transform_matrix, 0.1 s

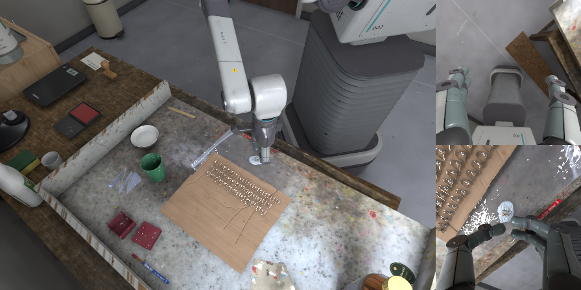R 467 -533 780, 0 0 -100, -100 5 0, 7, tips 0 -13 129, 12 11 130, -12 11 130. L 565 -8 1027, 0 0 -100, 0 -100 0, 126, tips 0 75 145, 12 -74 147, -12 -74 147. Camera 891 -674 1428, -59 3 -80, 14 99 -7
right matrix: -0.048 -0.999 -0.004 0.467 -0.999 0.048 -0.003 -0.533 0.004 0.004 -1.000 0.780; gripper: 0.007; thumb: 0.000 -0.013 0.129; index: 0.012 0.011 0.130; middle: -0.012 0.011 0.130
left matrix: 1.000 0.001 -0.004 0.565 0.001 -1.000 0.004 -0.008 -0.004 -0.004 -1.000 1.027; gripper: 0.126; thumb: 0.000 0.075 0.145; index: 0.012 -0.074 0.147; middle: -0.012 -0.074 0.147

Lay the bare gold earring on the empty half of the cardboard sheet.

right matrix: 0.087 -0.996 -0.005 0.469 -0.996 -0.087 -0.003 -0.535 0.002 0.005 -1.000 0.773; gripper: 0.013; thumb: 0.000 -0.016 0.129; index: 0.012 0.015 0.131; middle: -0.012 0.014 0.130
left matrix: 1.000 0.001 -0.004 0.565 0.001 -1.000 0.004 -0.007 -0.004 -0.004 -1.000 1.027
